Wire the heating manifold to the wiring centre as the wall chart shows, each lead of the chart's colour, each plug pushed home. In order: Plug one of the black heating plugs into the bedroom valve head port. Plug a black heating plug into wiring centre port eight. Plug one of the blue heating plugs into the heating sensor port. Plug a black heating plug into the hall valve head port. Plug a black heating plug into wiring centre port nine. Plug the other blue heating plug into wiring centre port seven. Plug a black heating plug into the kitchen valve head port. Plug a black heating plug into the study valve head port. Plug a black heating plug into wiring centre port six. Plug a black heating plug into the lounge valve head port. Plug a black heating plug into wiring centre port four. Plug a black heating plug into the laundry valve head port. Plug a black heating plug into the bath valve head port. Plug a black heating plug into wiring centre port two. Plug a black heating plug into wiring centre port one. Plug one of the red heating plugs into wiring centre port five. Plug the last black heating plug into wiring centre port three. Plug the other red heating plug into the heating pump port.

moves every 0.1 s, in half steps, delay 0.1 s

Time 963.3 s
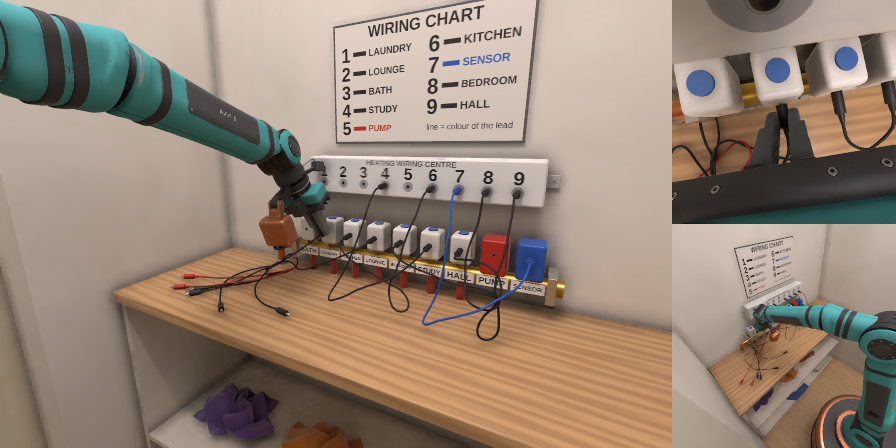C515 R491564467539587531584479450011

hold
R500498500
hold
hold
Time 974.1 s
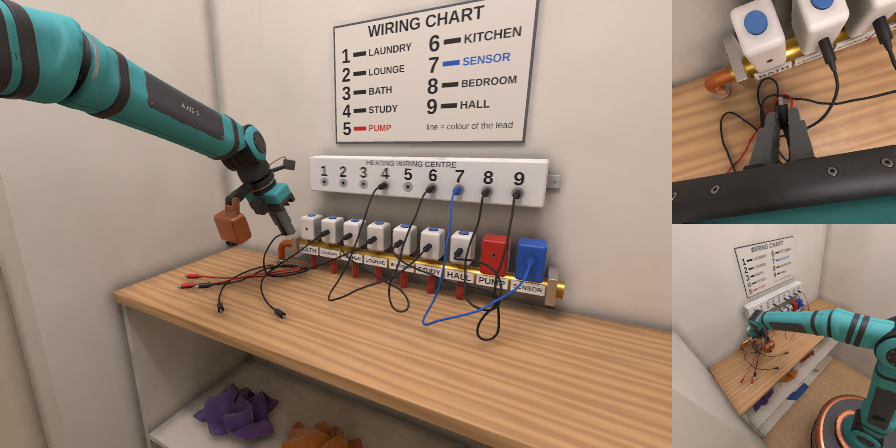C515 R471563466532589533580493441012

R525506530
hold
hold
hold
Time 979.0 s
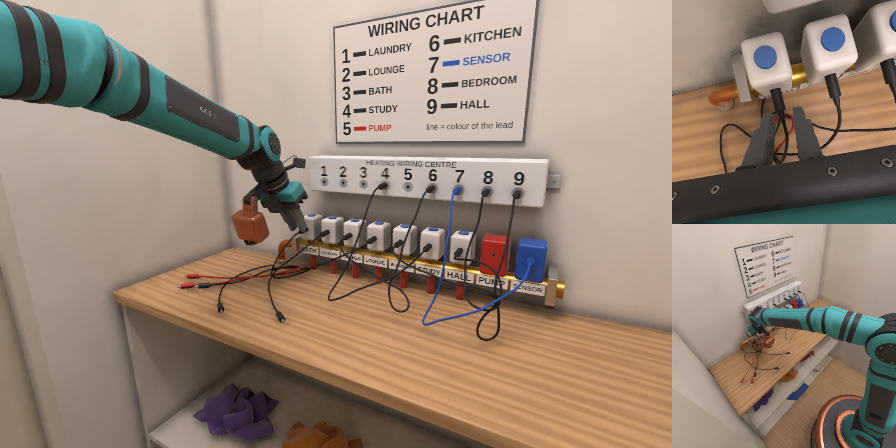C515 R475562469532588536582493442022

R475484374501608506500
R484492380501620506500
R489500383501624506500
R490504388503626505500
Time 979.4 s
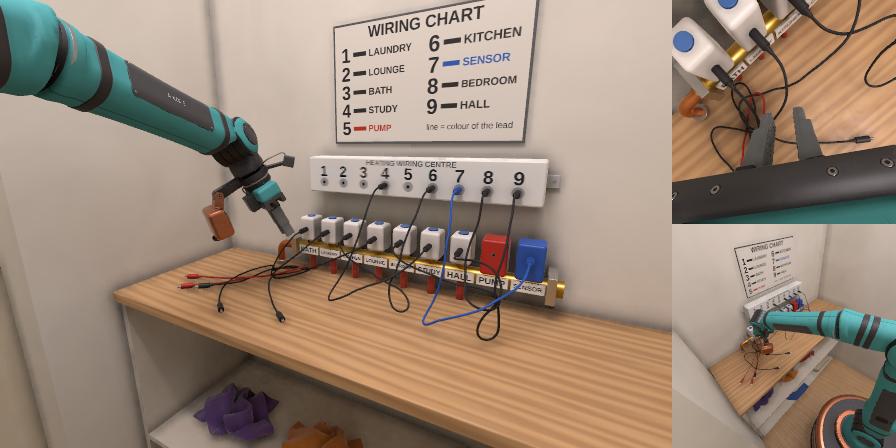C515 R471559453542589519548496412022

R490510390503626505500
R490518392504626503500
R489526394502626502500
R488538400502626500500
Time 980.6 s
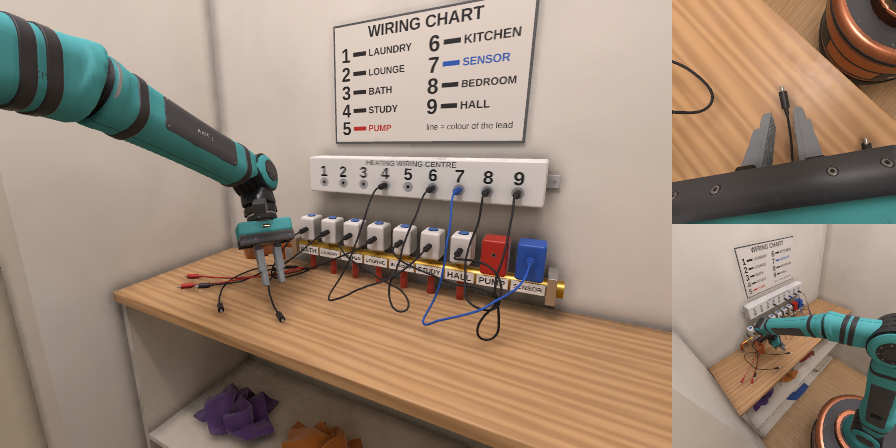C515 R467578421520588458409500458022

hold
hold
hold
R507516485
R512534472500498500500
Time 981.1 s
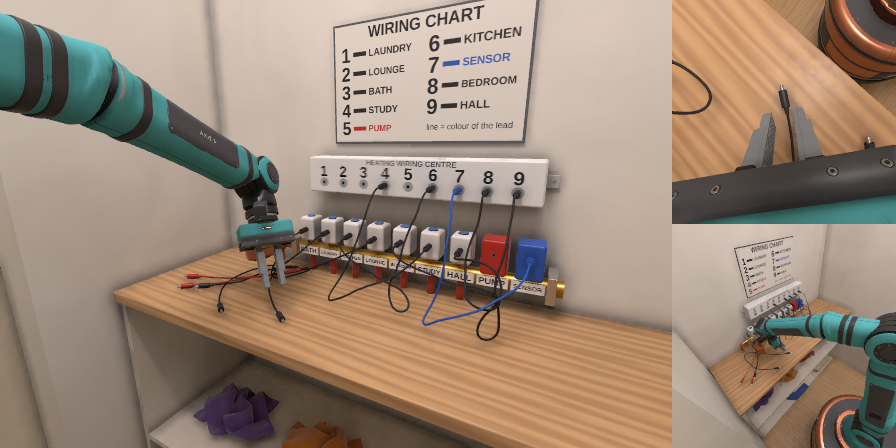C515 R467579421519588457409500458022

R516552464
R515556468
R511554478
R505546487
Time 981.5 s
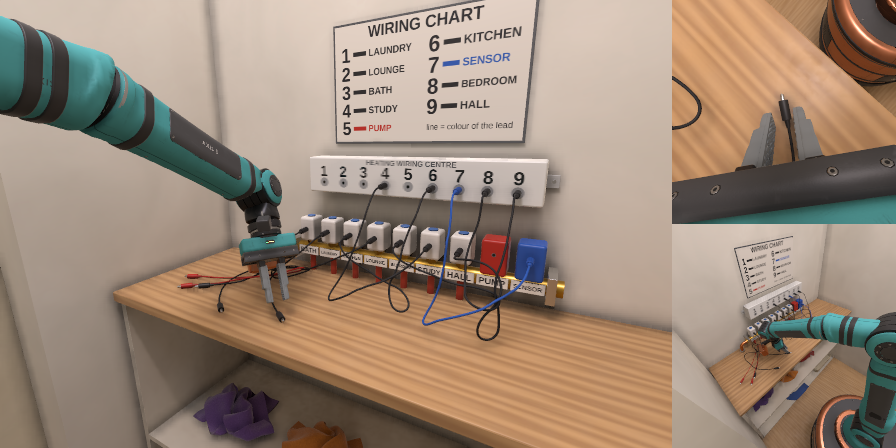C515 R469585417520588457409500458022

R501536494
R499524496
hold
R500506498
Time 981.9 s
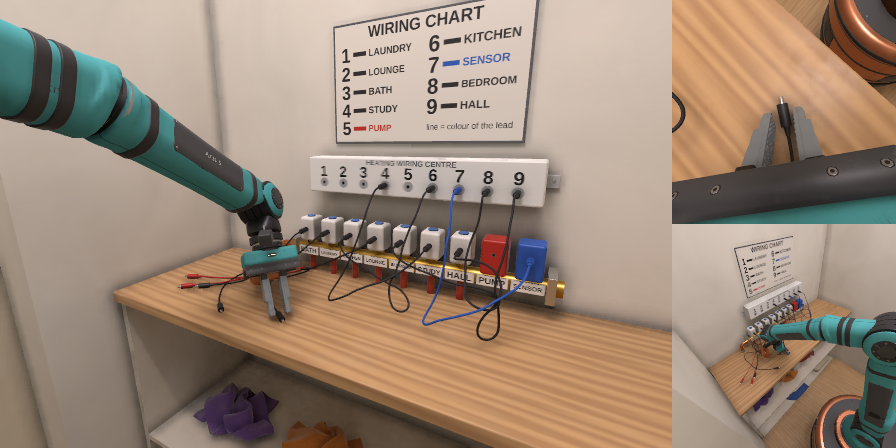C515 R470592415520588457409500457022

hold
hold
hold
hold
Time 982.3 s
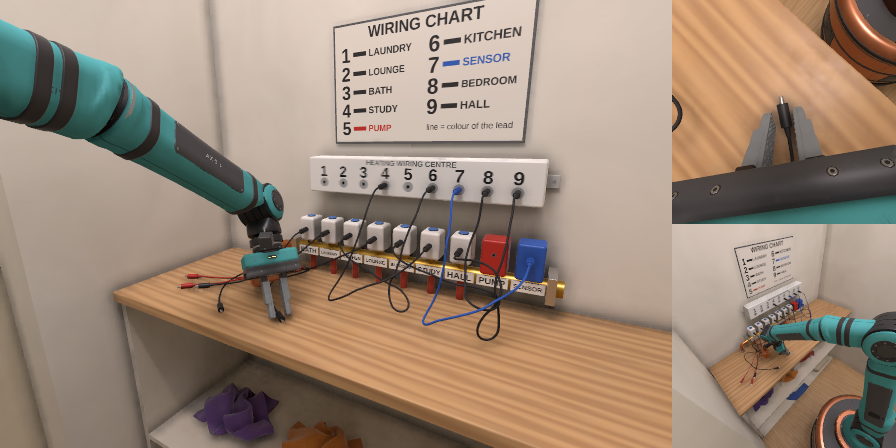C515 R470593415520588457410500457022

R498498500500500500478
hold
hold
hold
R499482496500498500500
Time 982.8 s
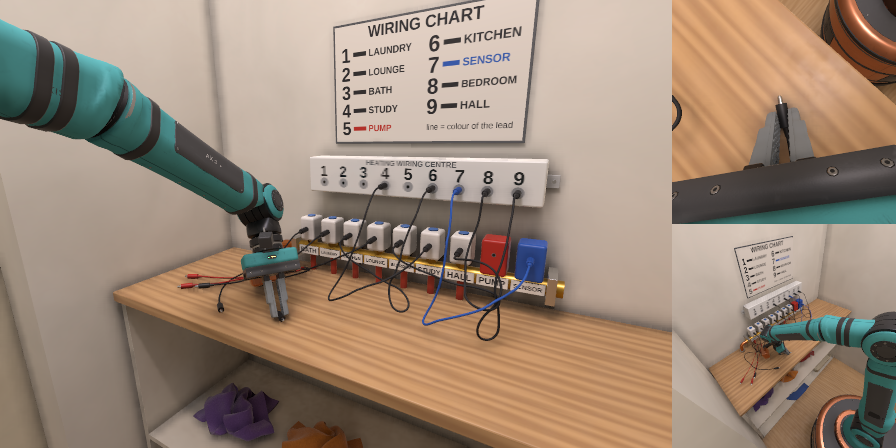C515 R470593415520588457410500457011

R497458493500494500500
R499418494500476502500
R503378496497448504500
R513348509492420509500
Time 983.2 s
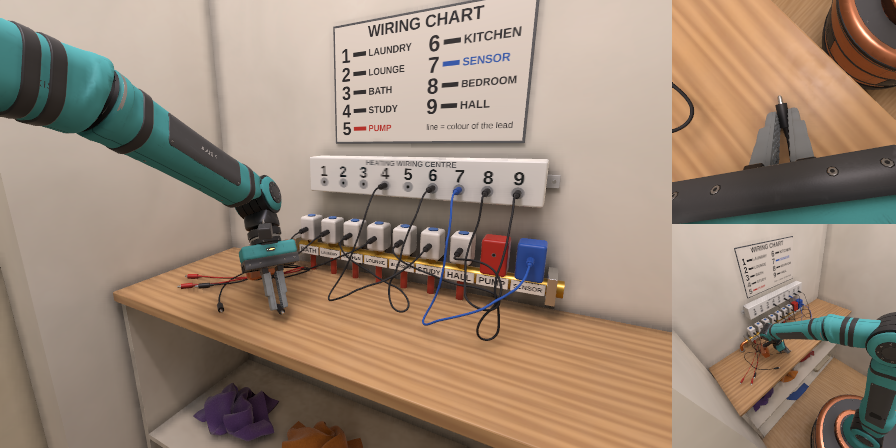C515 R470586415522588459412499452011

R523338525487398514500
R536342542479386514500
R545352558472380515500
R551364570467378510500
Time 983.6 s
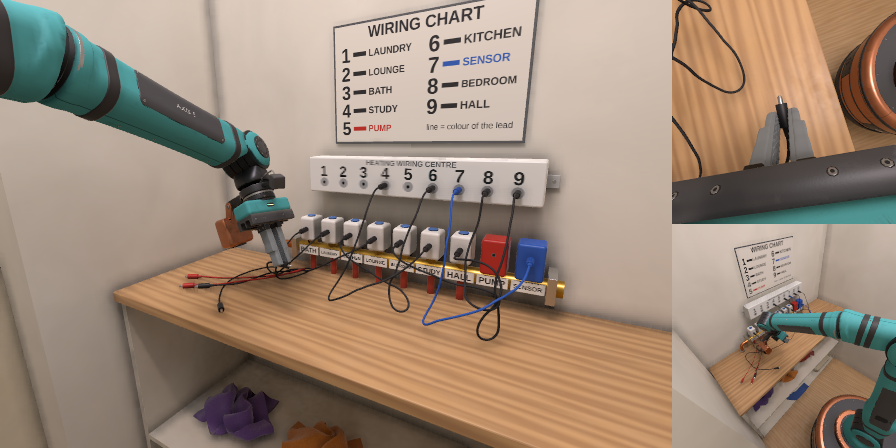C515 R473563419535588468447490416011

R553378578464376507500
R556394583463376501500
R558406587464376495500
R559418592466376489500
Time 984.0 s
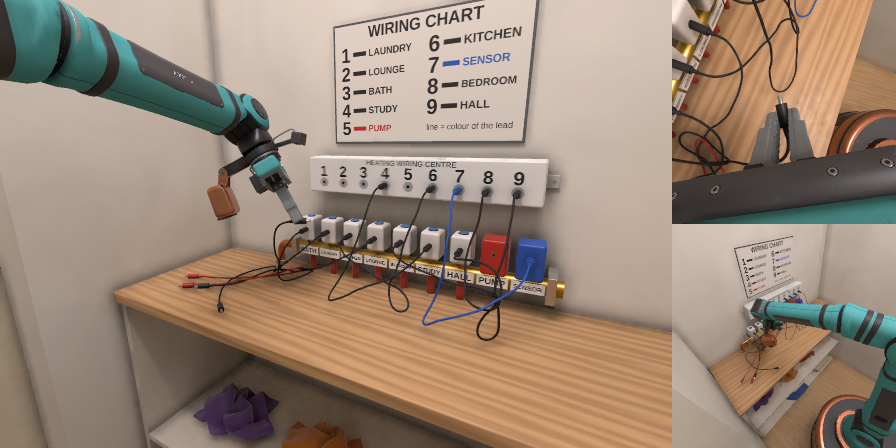C515 R480547429547586478501474403011

R560426596469376483500
R563438601472382478500
R564452605478394477500
R561470602484416480500
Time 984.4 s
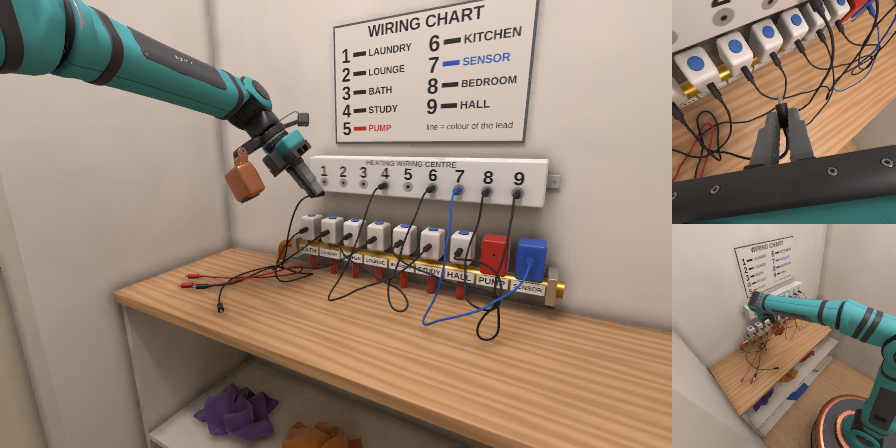C515 R491535445561579501559455433011

R551488588491444486500
R538502565
R523504537
hold
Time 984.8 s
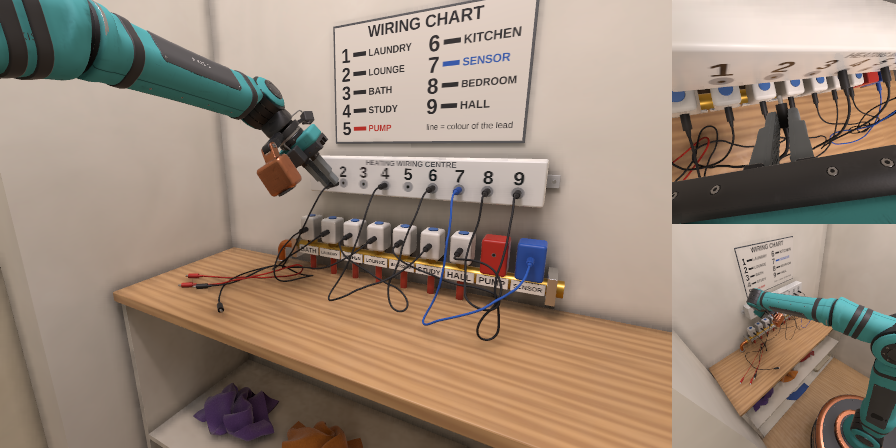C515 R498533458564575515573447456011

hold
hold
hold
R500498500500498500500
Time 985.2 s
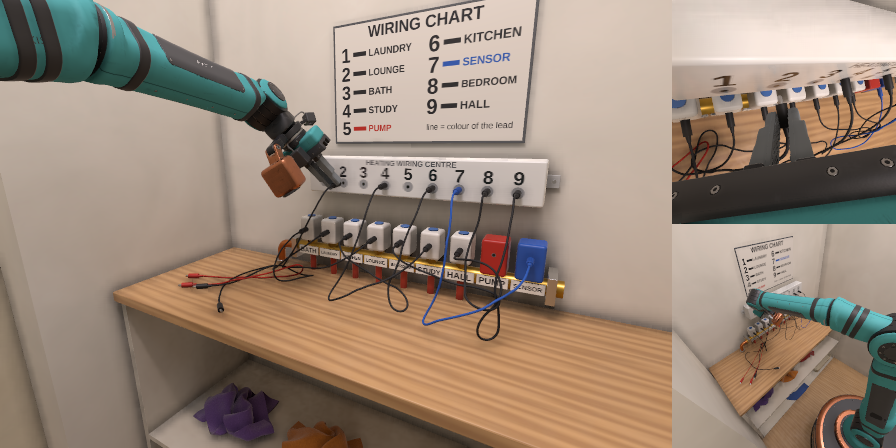C515 R499533459564575516573447457011

hold
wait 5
R502498502
R505498505502500498500
R508498510
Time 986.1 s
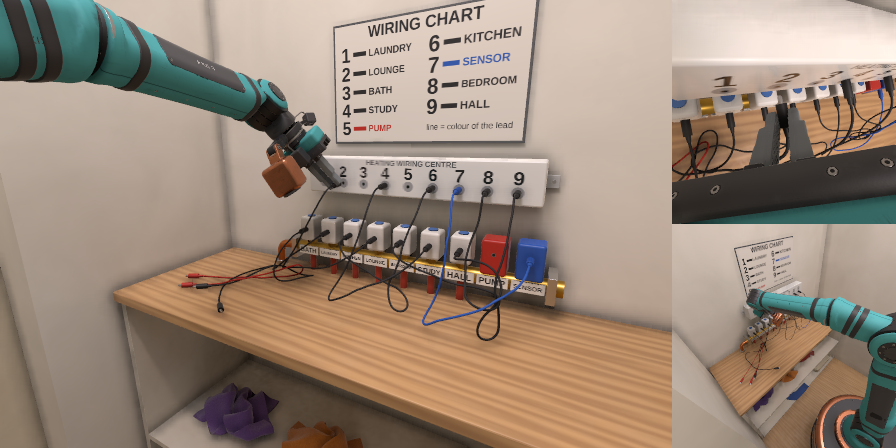C515 R499533459564575517573447457011

R508498512
R508496512
R508496512
R508496512
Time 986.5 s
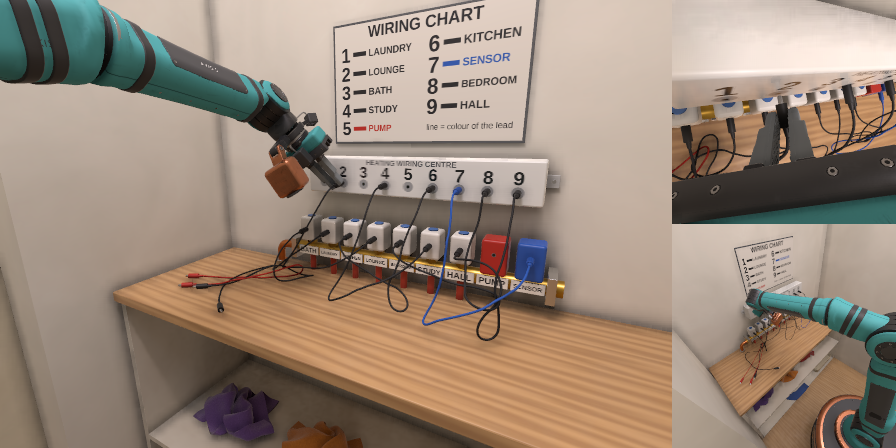C515 R501533461564575517573447457011

R508498512
R509498514
R509498514
hold
